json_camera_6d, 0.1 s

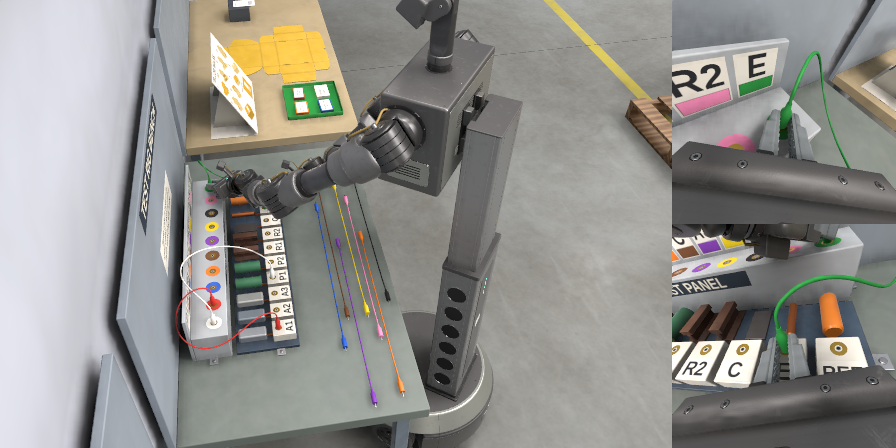R -240 -72 2191, -83 55 7, -36 -63 68, 12. L -425 -135 2174, -72 -3 69, 59 -56 59, 12. Base. Camera 1494, -2 -73 -68
{"right": {"position": [-0.240, -0.072, 2.191], "rotation": [-0.416, -0.547, -0.726, -0.361, -0.634, 0.684], "gripper": 0.012}, "left": {"position": [-0.425, -0.135, 2.174], "rotation": [-0.365, -0.830, -0.421, 0.585, -0.557, 0.589], "gripper": 0.012}, "base": [0.000, 0.000, 0.000]}

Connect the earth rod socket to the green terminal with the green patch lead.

{"right": {"position": [-0.239, -0.072, 2.191], "rotation": [-0.416, -0.547, -0.726, -0.361, -0.634, 0.684], "gripper": 0.026}, "left": {"position": [-0.424, -0.136, 2.174], "rotation": [-0.363, -0.832, -0.419, 0.592, -0.553, 0.586], "gripper": 0.026}, "base": [0.000, 0.000, 0.000]}
